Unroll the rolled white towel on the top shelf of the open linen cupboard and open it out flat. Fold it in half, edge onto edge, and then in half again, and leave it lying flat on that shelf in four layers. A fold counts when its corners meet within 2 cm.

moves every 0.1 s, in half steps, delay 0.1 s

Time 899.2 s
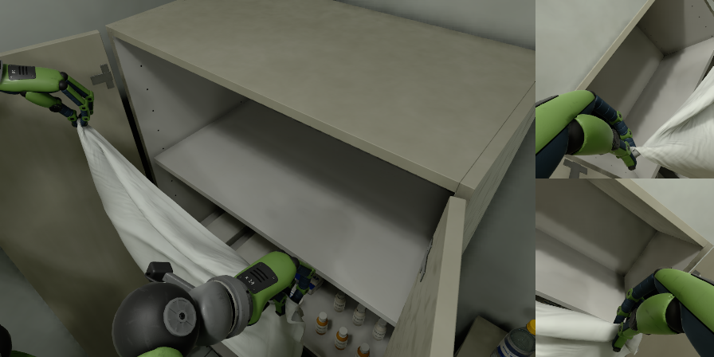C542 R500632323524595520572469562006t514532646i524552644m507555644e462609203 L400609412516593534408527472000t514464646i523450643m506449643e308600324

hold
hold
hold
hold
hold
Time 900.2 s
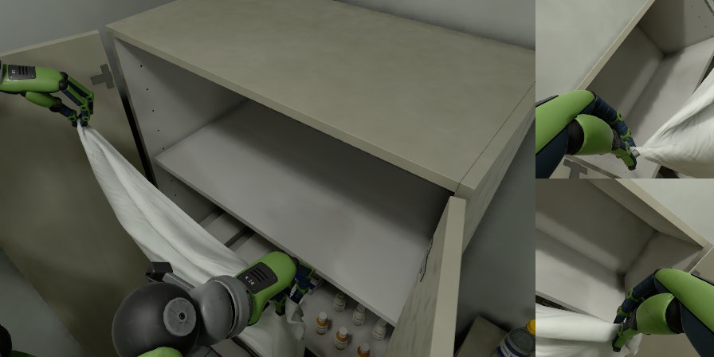C542 R500632323524595520572469562006t514532646i524552644m507555644e462609202 L400609412516593534408527472000t514464646i523450643m506449643e308600324

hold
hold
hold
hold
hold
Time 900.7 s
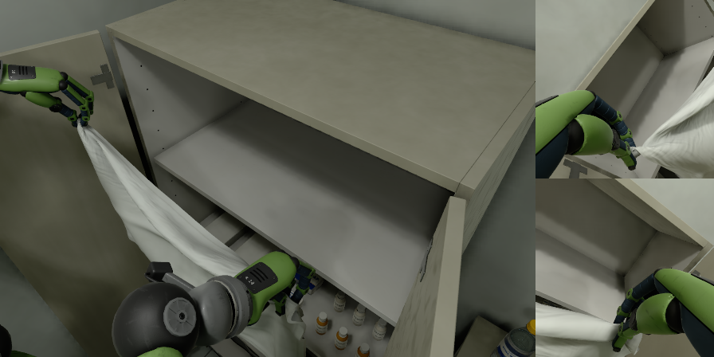C542 R500632323524595520572469562006t514532646i524552644m507555644e462609202 L400609412516593534408527472000t514464646i523450643m506449643e308600324

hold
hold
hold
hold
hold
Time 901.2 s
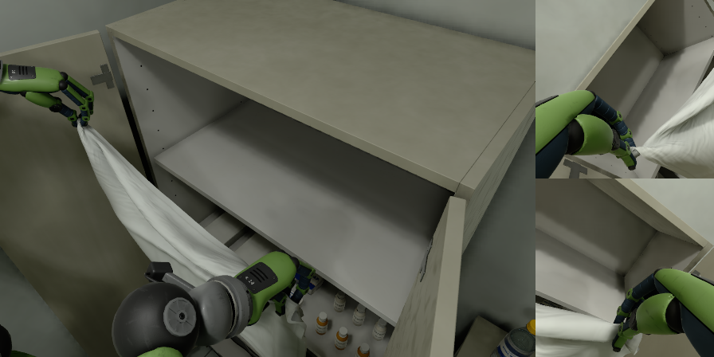C542 R500632323524595520572469562006t514532646i524552644m507555644e462609202 L400609412516593534408527472000t514464646i523450643m506449643e308600324

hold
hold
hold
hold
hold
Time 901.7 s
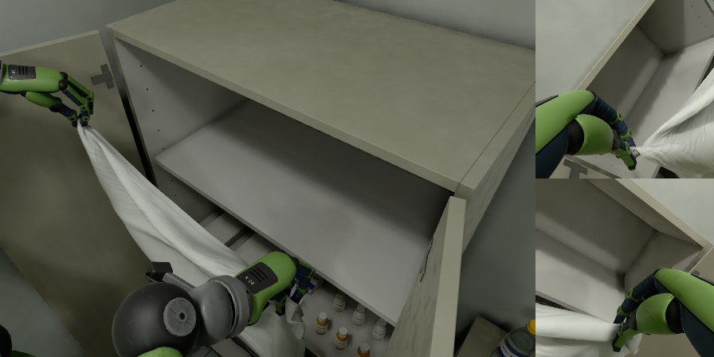C542 R500632323524595520572469562006t514532646i524552644m507555644e462609202 L400609412516593534408527472000t514464646i523450643m506449643e308600324

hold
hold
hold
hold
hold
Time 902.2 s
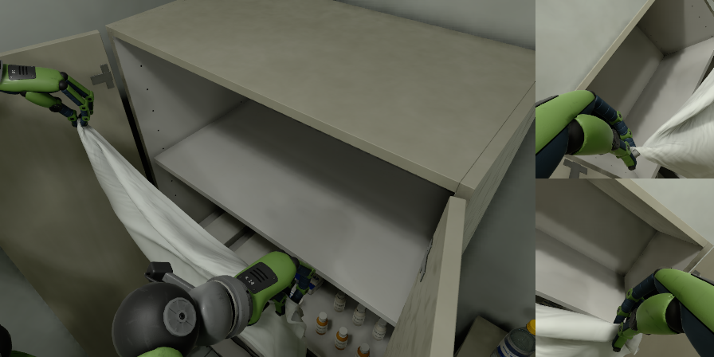C542 R500632323524595520572469562006t514532646i524552644m507555644e462609202 L400609412516593534408527472000t514464646i523450643m506449643e308600324

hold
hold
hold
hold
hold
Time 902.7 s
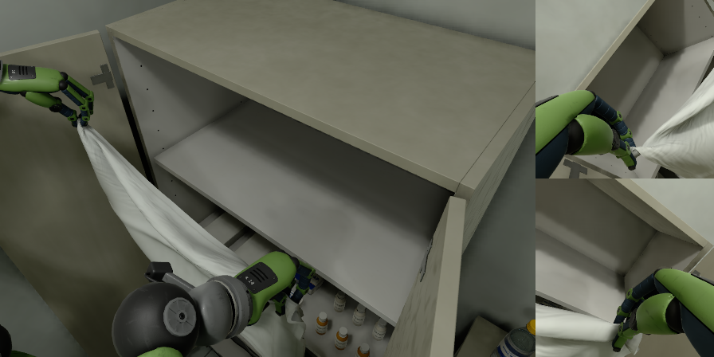C542 R500632323524595520572469562006t514532646i524552644m507555644e462609202 L400609412516593534408527472000t514464646i523450643m506449643e308600324

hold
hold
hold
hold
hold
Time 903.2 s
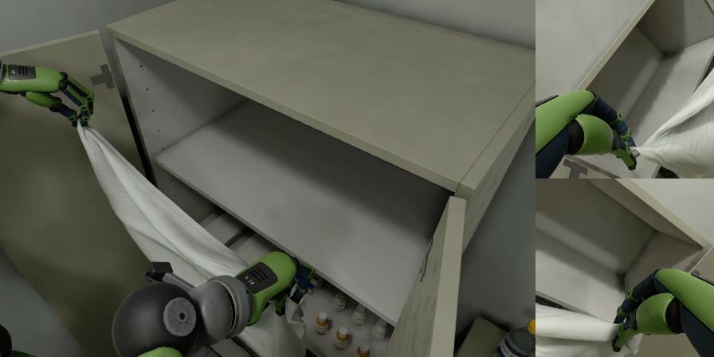C542 R500632323524595520572469562006t514532646i524552644m507555644e462609202 L400609412516593534408527472000t514464646i523450643m506449643e308600324

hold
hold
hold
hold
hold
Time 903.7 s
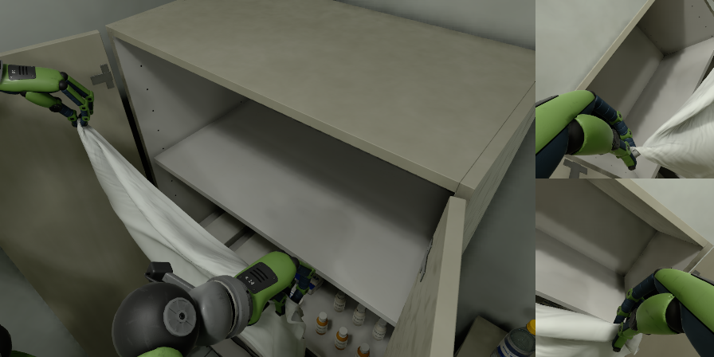C542 R500632323524595520572469562006t514532646i524552644m507555644e462609202 L400609412516593534408527472000t514464646i523450643m506449643e308600324

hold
R505504507 L507506508503500499500
R515510516501500498500 L517514519504500500500
R528522529504500497500 L533530538507500499500
R540530541504500495500 L545542553510502498500
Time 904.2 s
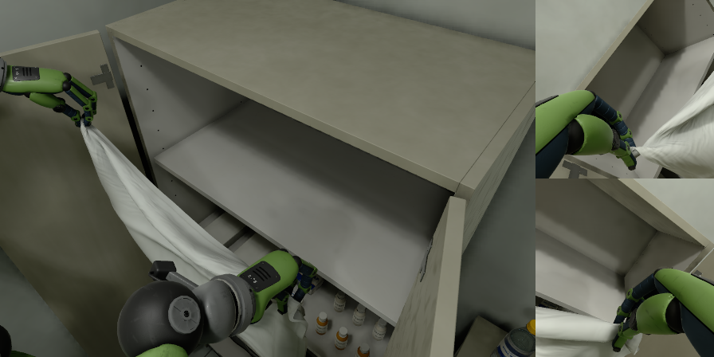C542 R502634326524595521572468561006t514532646i524552644m507555644e462608204 L403612416517592536408528472000t514464646i523450643m506449643e309599325

R549538550504500495500 L557554565512502497500
R554540555505500494500 L561556572513502495500
R554542555505500494500 L565558573515502496500
R554542553505500494500 L562558574516502494500
R554542553505500494500 L563558572516504494500
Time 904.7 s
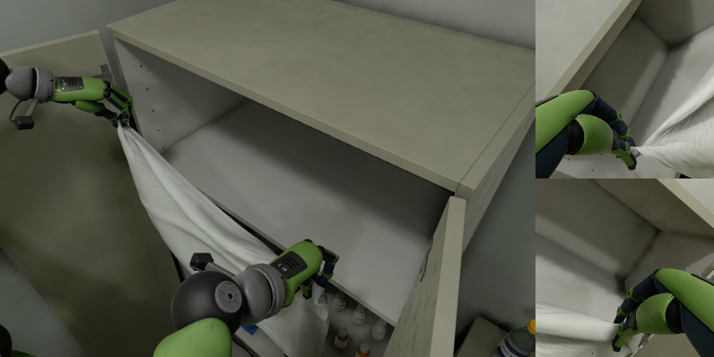C542 R513642337528593523571464560006t514533646i524552644m507555644e462603213 L415623430519588544408532476000t514464646i523450643m506449643e314597336

R554540553505500494500 L563558572516504494500
R554540555507500495500 L564558571515504496500
R554538555507500495500 L563558572515502496500
R552536554508500493500 L563556572513500495500
R550530553507502490500 L565556573512498493500
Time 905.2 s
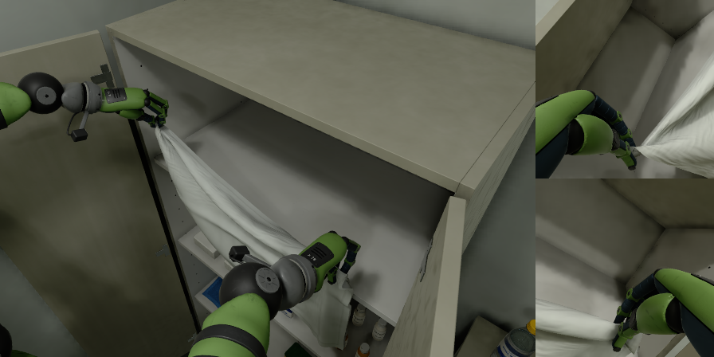C542 R525651349531591527570459559006t514533646i524552644m507555644e464599226 L429635446523582552409537482000t514464646i523450644m506449643e322596351

R548524552507502490500t502514499 L565554573513498491500
R546518551509502491500 L565554573513496491500
R546516551510502489500 L565552573511496490500
R544516552510502489500 L565550572511494490500
R541514549508502488500m499494497 L564548566511496492500
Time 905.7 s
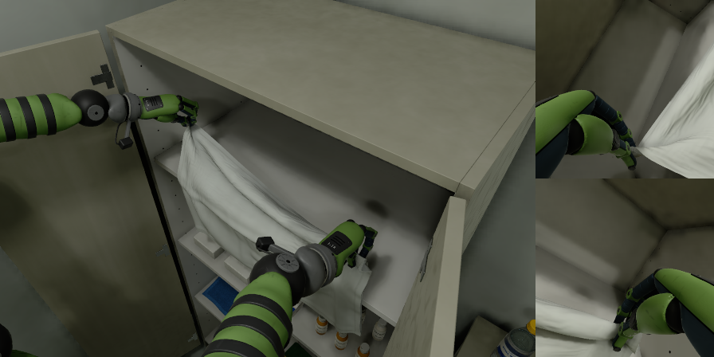C542 R536655361538587531567451555006t514533646i524552644m507555644e466596241 L444647463526576559412544483000t514464646i523450644m506449643e334598368

R538512545509502491500 L559544562511496492500
R539512543509502491500 L559544562511496492500e582514546
R544514548509502491500 L556542567511496492500
R548516552506502492500 L559540566510496494500
R550518557506502492500e514508582 L560534569509498495500
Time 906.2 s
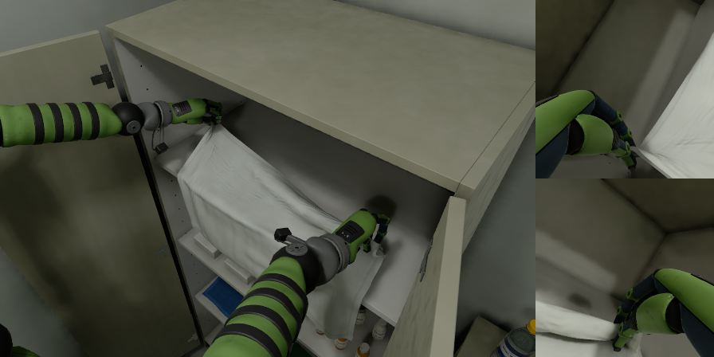C542 R546659372544583535564444552005t513533646i524552644m506555644e469596254 L457656477529570565415550484000t514464646i523450644m506449643e350602378

R551518560505502494500 L559528566507498495500
R551516560505500494500 L556524567507500495500
R551516560504500495500 L555524565506500496500
R554516559504500495500 L557522565508500497500
R554518559504500495500 L557522565
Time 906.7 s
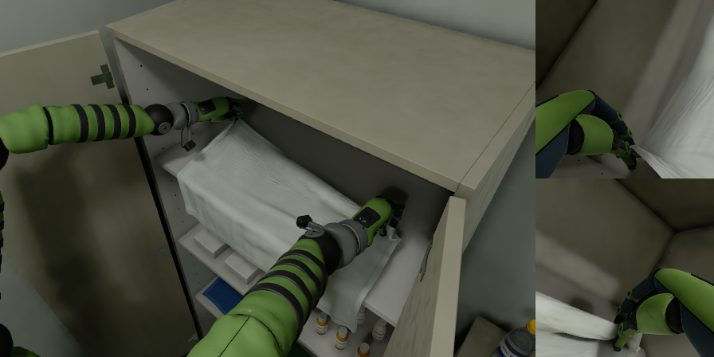C542 R557663385547580537563440550005t513533646i524552644m506555644e473600271 L470662492530567568416553485000t514464646i523450644m506449643e364610389

R555516560505500494500 L558520564508500497500
R552516558 L555522565506500496500
R550516557504500495500 L553520561506500496500
R543514549504500495500e523532562 L545518553506500496500
R533510538e518528551 L535512539
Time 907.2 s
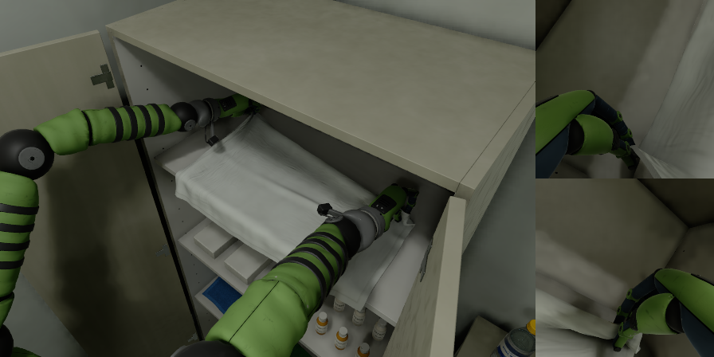C542 R569667398549578539561437548005t513533646i524552644m506555644e480607285 L482667506531563571417555487000t514464646i523450644m506449644e375623401

R521504521e510518534 L522506524
L509500509503500499500
R502498501
L499498497
hold
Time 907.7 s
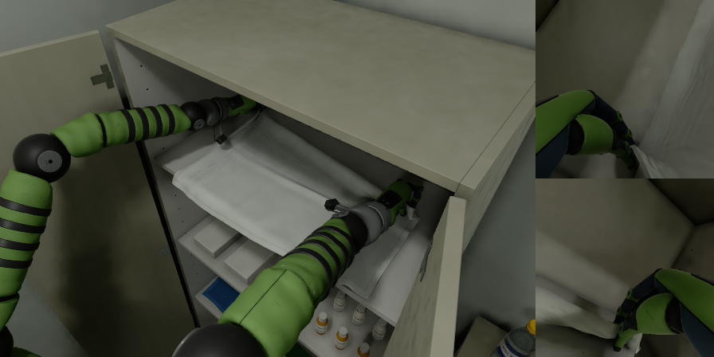C542 R572667401550577540560436547005t513533646i524552644m506555644e481609289 L485668509532562572418556489000t514464646i523450644m506449644e378627403

hold
hold
L499498497
R497496496
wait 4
L502498501
L505500504t502486498
L508502511t502490499i499507498m499504499
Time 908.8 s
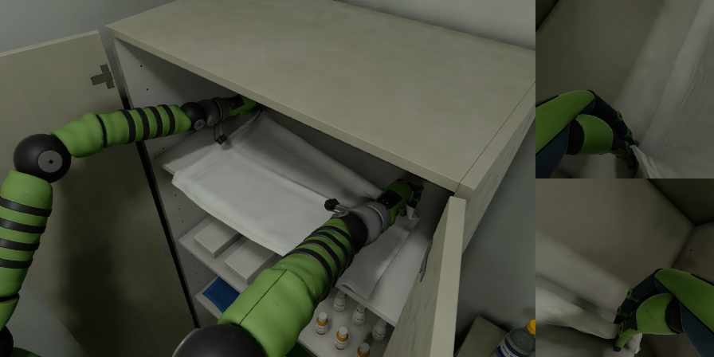C542 R572667401550577540560436547005t513533646i524552644m506555644e481608289 L486668510532562572418556489000t514464646i523450644m506449644e378627404

L510502511t501500500i500502499m500501499
Rt502510499i498493497m500495498 L506500510t501506500i500498500m500499500
Rt502501500i499499499m500498499 L505500504
Rt502494500i499503500m500501499 Lt501509500i500495500m500496500
Rt502493501i499504500 Lt500508500i500495500
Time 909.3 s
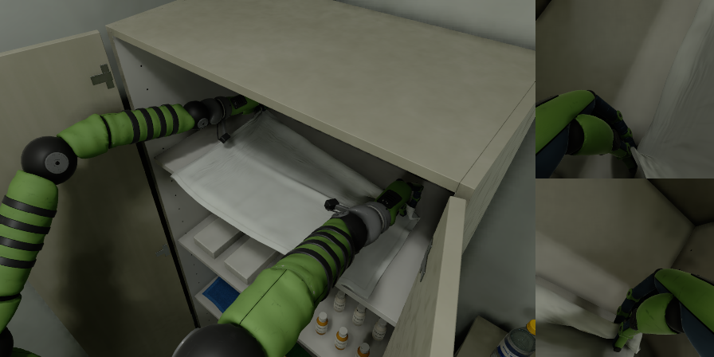C542 R572667401550577540560436547008t514531646i524553644m506555644e481608289 L487669512532562572418556488006t515468646i523448644m506448644e380630406

Lt500505500i500497500m500498500
Rt500496500i500502500m500502500 Lt500503500i500498500m500498500
Rt500496500i500503500m500503501 Lt500503500i500498500m500497500
Rt500498500
Rt500499500m500502500
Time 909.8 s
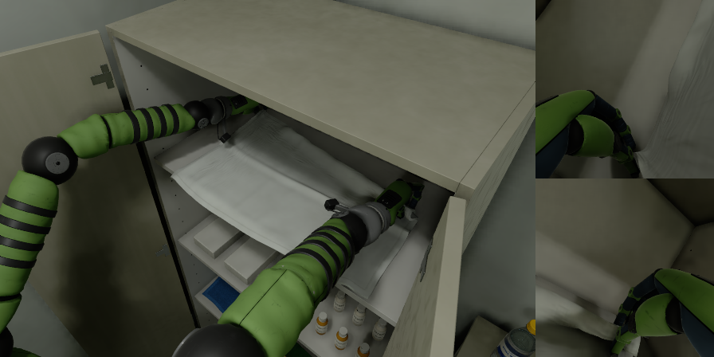C542 R572667401550577540560436547020t515523647i523558644m506558644e481608289 L487668512532562572418556489017t515474646i523443644m506443643e380630406

Rt500497500i500503500m500503500 Lt500503500i500498500m500498500
Rt500496500i500503500m500503500 Lt500503500i500498500m500498500
Lt500503500i500498500m500498500
hold
Rt500496500i500502500m500503500 Lt500503500i500498500m500497500
R497494496t500494500i500503500m500504500 L498494495t500503500i500497500m500497500
R498488495m500502500 L498490495t500503500
R496476494t500492499i500504500m500504500 L495478491t500505500i500495500m500496500
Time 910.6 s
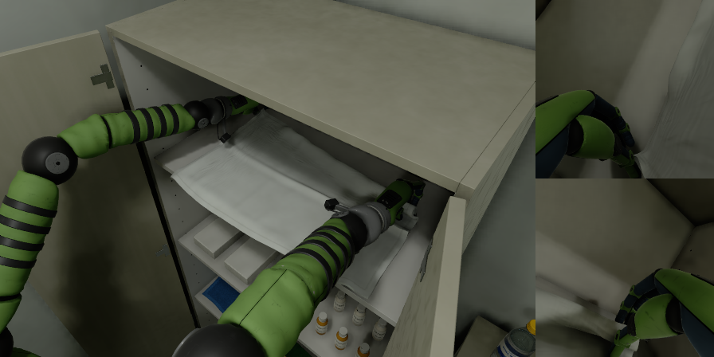C542 R572667401550577540560436547032t515517647i523564644m506565644e481608289 L487668512532562572418556489028t515480647i523438644m506437643e379630405

R494462490 L492466489t500503500i500497500m500498500
R490448489t500494499i500505500m500504500 L486452482t500506500i500494500m500494500
R486442482t500498500m500503500 L482446473498498499500t500503500i500498500m500497500
R477444473496500503500i500503500 L471446455493496497500t500505499i500496500m500495500
R468452460495500506500 L460448436487492496500t500503500
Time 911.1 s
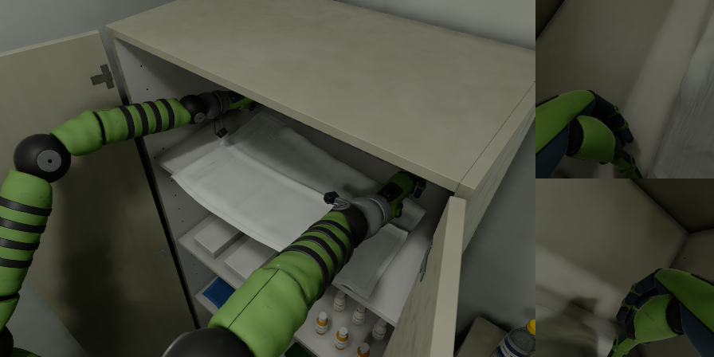C542 R570658399550577540560436547045t515510646i523570644m506570644e477605285 L485660509531562572418556488040t515487647i523432644m506432643e376624401

R455462450493500510500 L444456413479488492500
R449470440493502510500 L433460399476484491500
R446476436490502511500 L428466392474484490500
R445480434490502511500 L427468394473484491500
R449482440490502511500 L432474403475484492500
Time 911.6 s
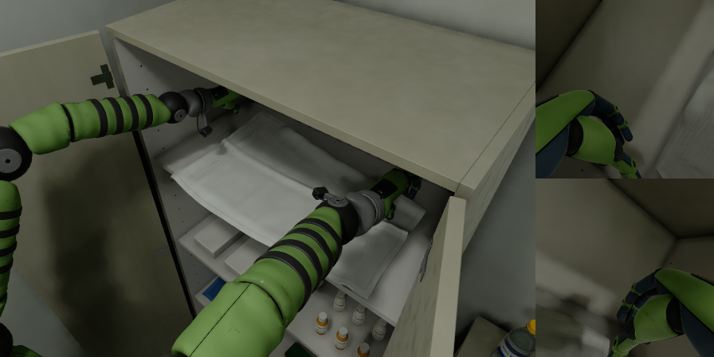C542 R560651388545582535565442550046t515510646i523571644m506570644e470599273 L473652490530570565423558472045t515489647i523429644m506429644e369605380

R453486446493502510500 L439478411477484493500
R457488451494502508500 L446482418481486493500
R460492454494500508500 L447488426484486492500
R460498454495500506500 L447494430486486491500
R462502455495500506500 L449498431486486491500
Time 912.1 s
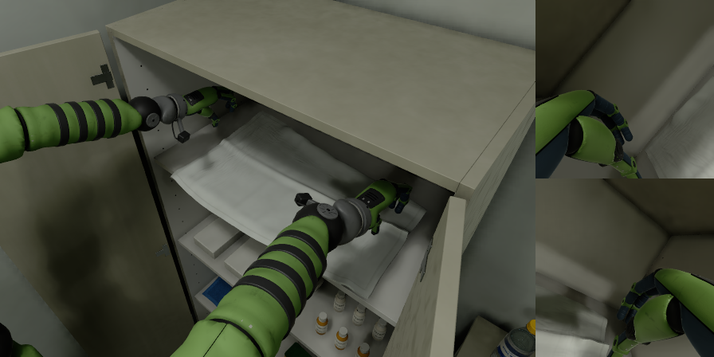C542 R550649376540587530569450553046t515510646i523571644m506570644e468596260 L459649470528578556432557455045t515489647i523429644m506429644e363596360

R460504454495502506500 L449502431488486492500
R458506453495502506500 L448506433490486493500
R456510452495500506500 L446510432491484491500
R455512450495500506500 L444510428491482491500
R455514447495500506500 L440510422489482490500
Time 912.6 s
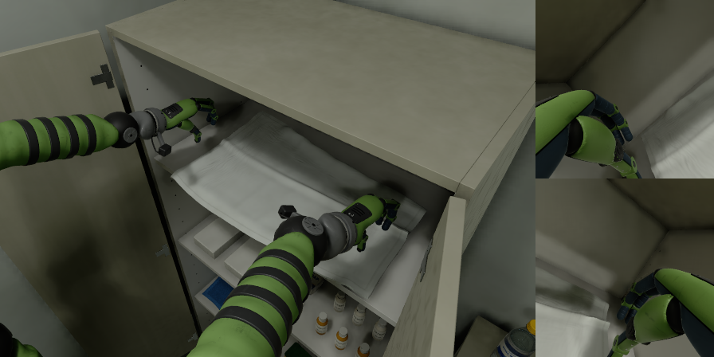C542 R542651367536589528571454554046t515510646i523571644m506570644e467596249 L449651457528580553440557444045t515489647i523429644m506429644e359592343

R450514443495502506500 L435512418489480490500
R446514441494502508500 L429514412488480488500
R444514437494502508500 L428514410488478488500
R453514446495502506500 L436512420488482488500
R463510458496500505500 L451508441491486491500
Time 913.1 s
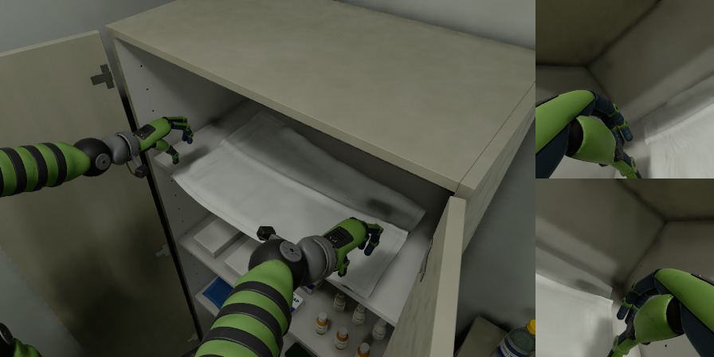C542 R531654355532592524574460554046t515510646i523571644m506570644e465597235 L435654439528582550454557432045t515489647i523429644m506429644e355592319

R478506476 L472506466
L486504487498496499500
R495500497499500502500
R497498501
hold
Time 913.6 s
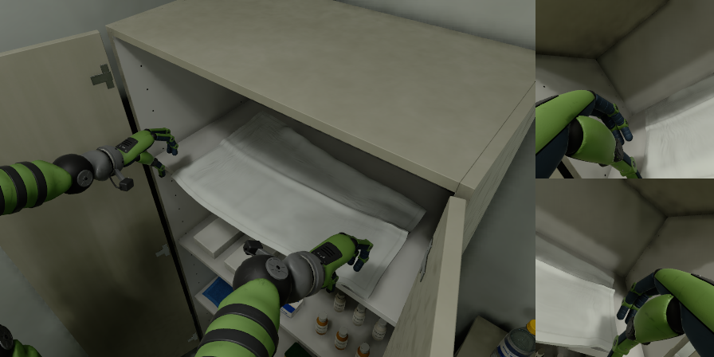C542 R527656351530593522575463555046t515510646i523571644m506570644e465598232 L431656433528583549459556428045t515489647i523429644m506429644e354593313

hold
R500500500498500504500 L498504499
R503504504494500508500 L499510497
R507512508487500518500 L501524498503500499500
R510518511479500525500 L503534499504500497500
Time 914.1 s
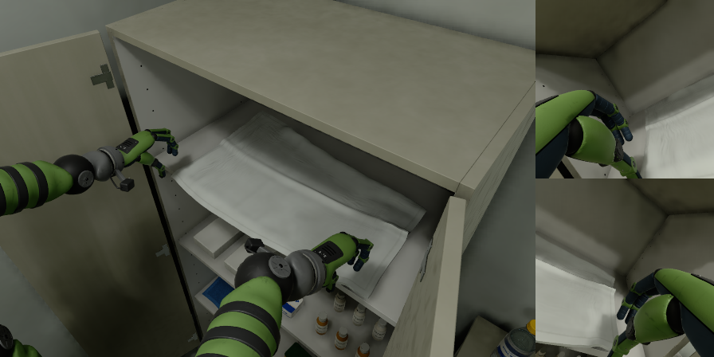C542 R528657351526595519576468556046t515510646i523571644m506570644e465597235 L431657433528583549459556428045t515489647i523429644m506429644e355593314

R514522513475500533500 L504542500506500496500
R513524515472500535500 L504546500506500496500
R515528519474500536500 L508548502506500496500
R515530520475500533500 L509550504506500496500
R519534525484500523500e508502584 L514548511
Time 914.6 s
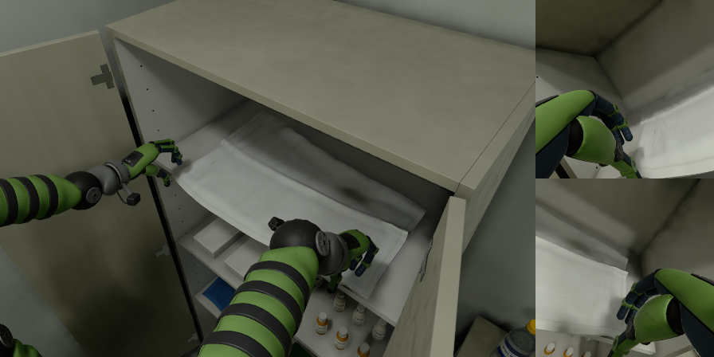C542 R530662353504600502580495559046t515510646i523571644m506570644e467596251 L433666434530580552460560431045t515489647i523429644m506429644e358592319

R521538526490500515500 L518546518e525498554
R520538523 L519542520
R515536519 L515538519
R508530511 L508530511
R503522504502500496500 L505520504
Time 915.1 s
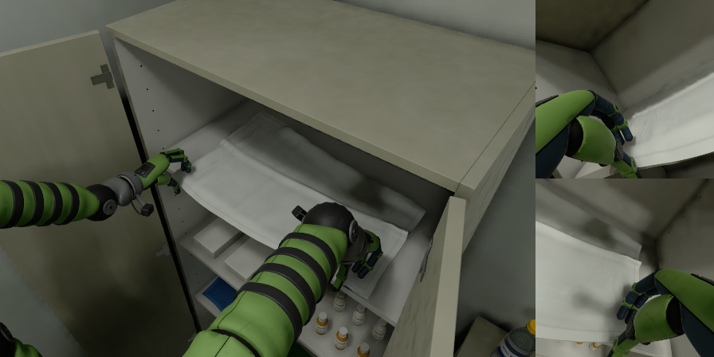C542 R534671358494600496580507559046t515510646i523571644m506570644e469597263 L437676438530579553461561431045t515489647i523429644m506429644e363592329

R494514495507500490500
R490510489513500482500m500501500 L497504496
R485512484519500474500m500502500
R483514481522500468500 L495502496
R481516480523500467500 L495502496
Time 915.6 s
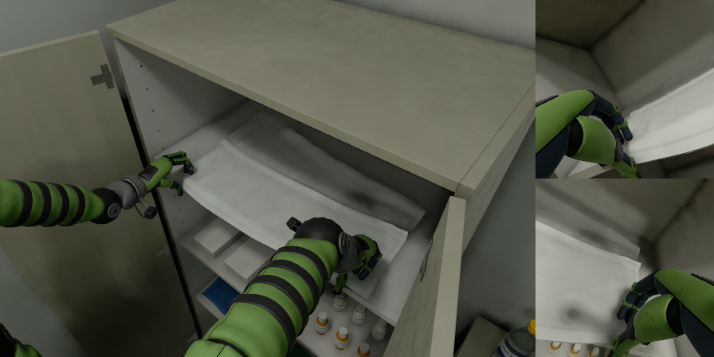C542 R533673357508599506580490559046t515510646i523572644m506571643e467596255 L437677438531579554461562432046t515489647i523428644m506428643e364592330

R480516481525500467500 L494502495t500496501i500503500
R482516482524500469500 Lt500493501i499506499m500503499
R481516484523500471500 L494502495t500491501i499507499
R481516484521500470500i500498499m500499500 Lt500494500m500504499
R481518484524500469500i500497499m500498500 L494502495t500498500
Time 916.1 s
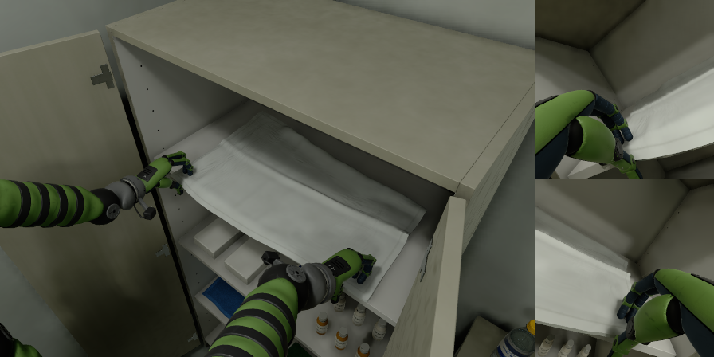C542 R532675355529593521575464555048t515510646i523573644m506573644e466596244 L436677437531578554461562432037t515482648i523430644m506429643e363592330

R481518484525500466500t500502500i500496499 L494502495m500503500
R482516487524500469500i500498500m500499500 L494502495500500500500t500502499i500503499
R485512490521498475500t500506501i499496500m500497500 L494502495t500505499i500499500m500501501
R490506493515498483500t500503500i500496500m500495500 L495500497503500499500t500501499i500501500
R494500495510498489500t500504500i500495500 L494498499503500499500t500494500i500505499m500502499
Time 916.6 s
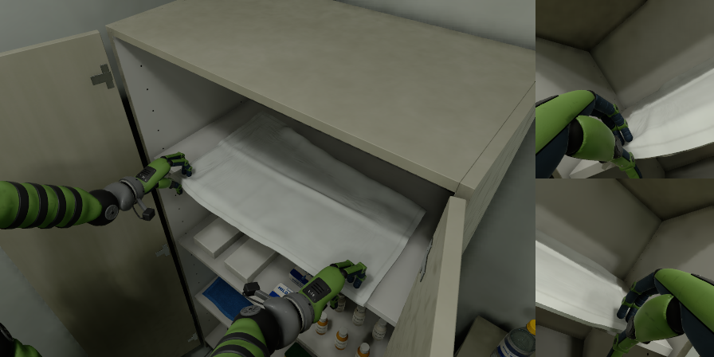C542 R530677353549580535565440547043t515514647i523572644m506573644e466596243 L436677437531578554462562432039t515484647i523430644m507429644e363592329

R497496496506500492500i500495500m500494500 L496496500505500498500t501488501i499509498m499504498
Rt500505500i500494500m500494500 L496496500505500498500t501485501i499511498m499506499
R499494497503500495500i500494500m500494500 L496494500506500496500t500488500i499509498m500506499
R499494497504500495500t500505500i500494499m500494499 L496494500506500496500t500491499i500508498m500506499
R497494496505500494500i500493499m500494499 L494494499t500493499i500508499m500506500
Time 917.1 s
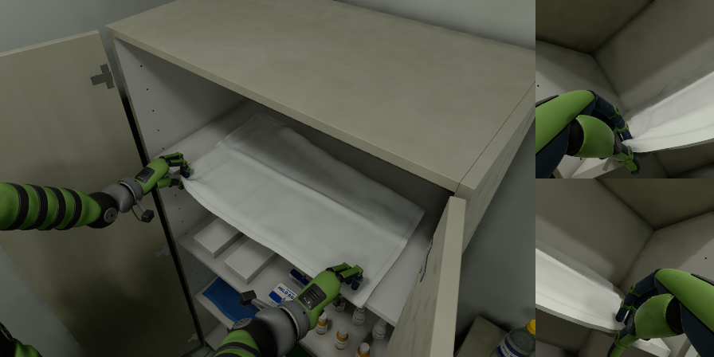C542 R530676353553576539561435545031t515520647i523565644m507566644e466596243 L436676437533575557463566435014t515467647i522439642m506436642e363592330

R499494497i499497499m500498499 L494494499505500498500t500493499i500508499m500506500
R499494497503500495500t500508500i499494498m499497499 L496494500506500496500t500494499i499508499m500506500
R500492496503500495500t500514500i499492497m499496498 L496496500506500496500t500494499i499508499m500505500
R500492496505500494500t500515500i499491498m500495499 L496496500504500495500i499508499m500504500
R499492497505500494500t501512500i499491498m500495499 L496494500504500497500t501493499i499508498m500504499
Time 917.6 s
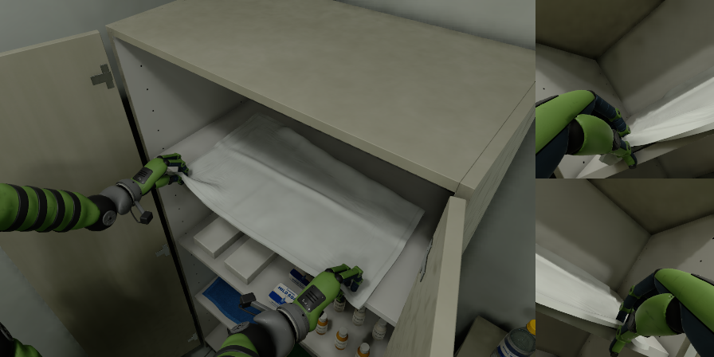C542 R531675353556572541558431543012t515531647i523557642m506560642e466596243 L435675438534572560464569438004t515463646i523444643m506444643e362592331

R499494497504500495500t501509499i499493499m500494500 L496494500504500497500t501490499i499510497m500505499
R499494497502500496500t500508499i499494499 L496494500505500498500t501489499
Ri499493499m500495500 L496496500t501488499
R499496497501500498500t501509499i499492498m500496499 Li498509497m500504499
Rt501510499m500496499
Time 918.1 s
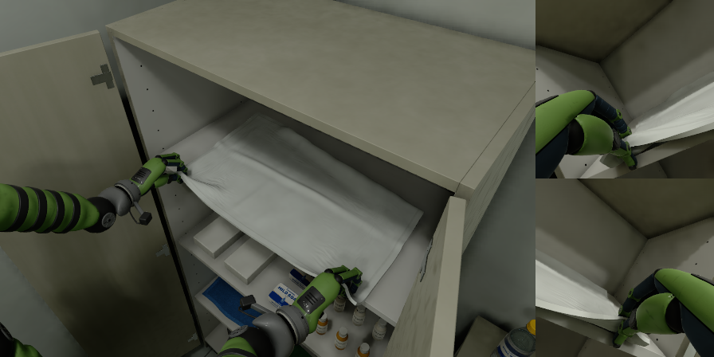C542 R531674352558570542556429542001t515536647i522552643m506553643e466596243 L435674438535570562465572439003t515464646i523447643m506446643e362592331

Rm500496499
Ri499492497
hold
Rt501511498
hold
Rm500496499
Rt501513499i499492498
Ri499491498m500495499
hold
hold
R496500498t501514498i498492496
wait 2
R494492495499500502500 L494492495498500499500
R488484488498500504500i498491497 L487482489496500500500
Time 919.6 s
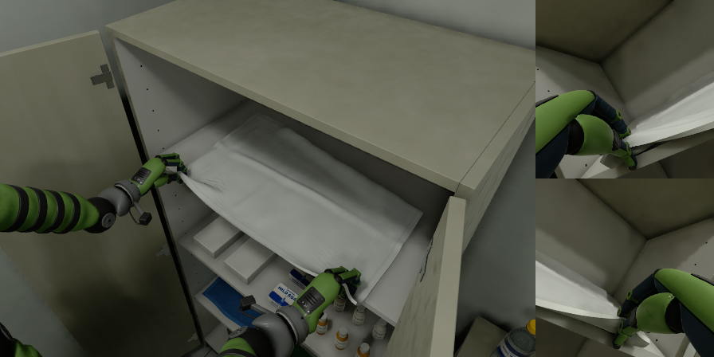C542 R531674353558569543556428541000t515535646i523550643m506551643e466596243 L435674438535570562465572440003t515464646i523447643m506446643e362592331

R482468478495500506500m500495498 L478468481492500503500
R475454468493500510500 L471454473490500506500
R470436461491500514500t501515498e515530392 L466438466487500509500
R464424456490500515500m499495498 L461424461484500510500
R461408452488500516500 L457406455482500509500
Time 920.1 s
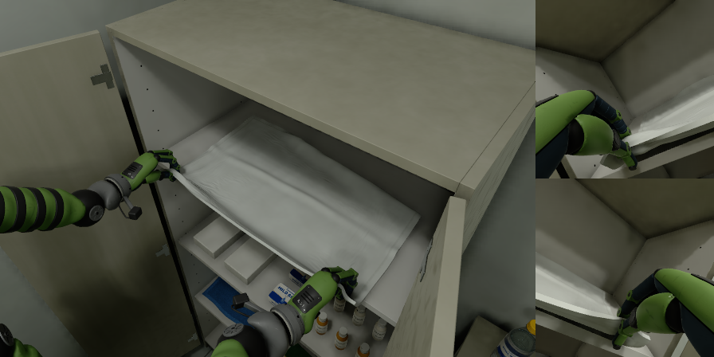C542 R527666347554575539560434544000t515535646i523549643m507550643e468601225 L430666433533575557463566435003t515464646i523447643m506447643e353592318

R459396451488500516500 L454394453481500511500
R455386450485498517500i498491496 L452384452481500511500
R453382451487498518500e508536433 L450382452481500511500
R453382451485498517500e511532450 L452382452481500511500
R453382451487498518500e511524468 L452382452481500511500e499524437
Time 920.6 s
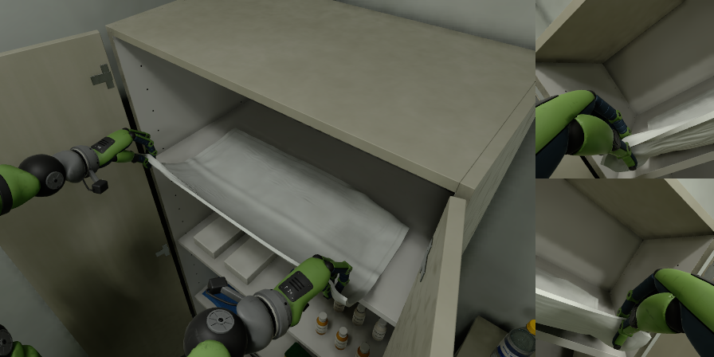C542 R517644336543584532568446550000t515535646i523549643m506550643e470609208 L420644423527584546458554427003t515465646i523447643m506447643e343597298

R453384451485498517500e509514482 L452382452481500511500e528524442
R455384451487498518500e507506495 L454384453481500511500e556520449
R456388454486498515500e505498507 L456390454481500511500e572518461
R461396457489500514500 L460398459482502509500e580514477
R469418467490500511500 L469420467485502508500e562508492
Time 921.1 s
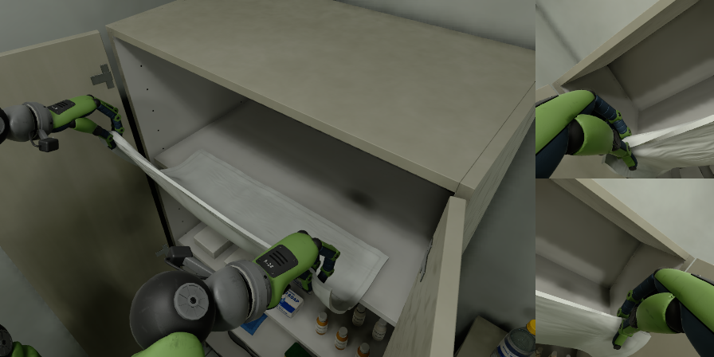C542 R507620325532592525573460555000t515535646i523549643m506550643e471610206 L410620412520592535454540421003t515465646i523447643m506447643e353601288

R477442478494500508500 L477444478
R487470489496500505500 L486472491494500504500
L492488498
hold
hold
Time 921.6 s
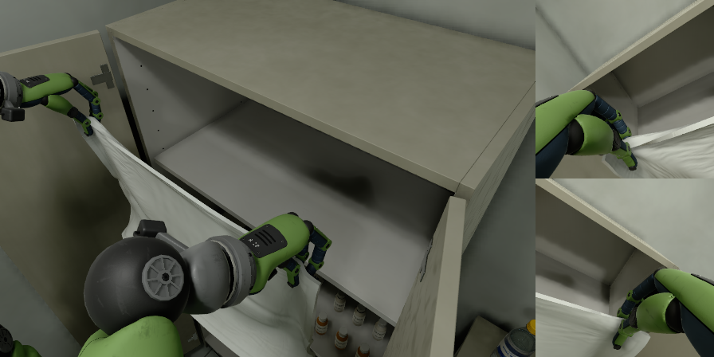C542 R503611321527594521575465557000t515535646i523549643m506550643e471609208 L406610408517594530452534419003t515465646i523447643m506447643e357602288

hold
hold
hold
R499498502 L496500505
hold
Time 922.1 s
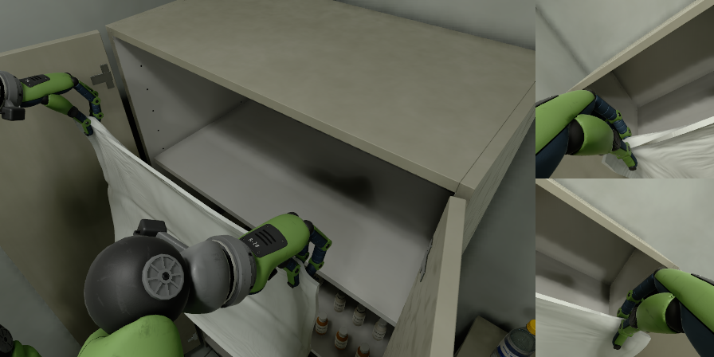C542 R504611321527594521575465557000t515535646i523549643m506550643e471609208 L407610408517594529452534419003t515465646i523447643m506447643e357602288

hold
hold
L497500501
hold
hold
